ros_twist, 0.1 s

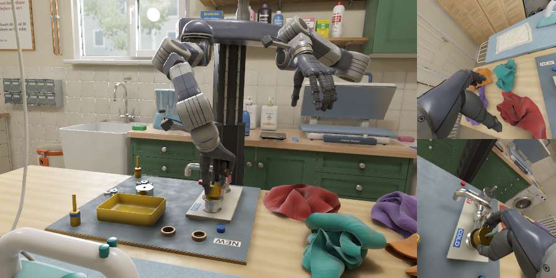R 525 -270 88, 1 0 -100, -69 72 0, 37, tips 15 21 124, 23 73 125, 6 73 125, -10 42 56, -22 41 51. L 546 -16 309, 0 0 -100, -100 0 0, 96, tips 15 12 123, 21 -106 124, 4 -106 125, -13 -107 122, -28 -104 102. Base. Camera 1223 -492 352, -94 28 -18, 28 96 3

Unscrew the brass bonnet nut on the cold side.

right_twist: {linear: {x: 0.003, y: 0.000, z: 0.001}, angular: {x: 0.02, y: -0.01, z: 1.36}}
right_gripper: {position: 0.022}
right_thumb: {thumb_x: -0.012, thumb_y: -0.047, thumb_z: 0.014}
right_index: {index_x: 0.009, index_y: 0.025, index_z: 0.015}
right_middle: {middle_x: -0.001, middle_y: 0.028, middle_z: 0.012}
right_ring: {ring_x: 0.000, ring_y: 0.000, ring_z: 0.000}
right_little: {little_x: 0.000, little_y: 0.000, little_z: 0.000}
left_twist: {linear: {x: 0.000, y: 0.000, z: 0.000}, angular: {x: 0.00, y: 0.00, z: 0.00}}
left_gripper: {position: 0.096}
left_thumb: {thumb_x: 0.000, thumb_y: 0.000, thumb_z: 0.000}
left_index: {index_x: 0.000, index_y: 0.000, index_z: 0.000}
left_middle: {middle_x: 0.000, middle_y: 0.000, middle_z: 0.000}
left_ring: {ring_x: 0.000, ring_y: 0.000, ring_z: 0.000}
left_little: {little_x: 0.000, little_y: 0.000, little_z: 0.000}
cmd_vel: {linear: {x: 0.000, y: 0.000}, angular: {z: 0.00}}
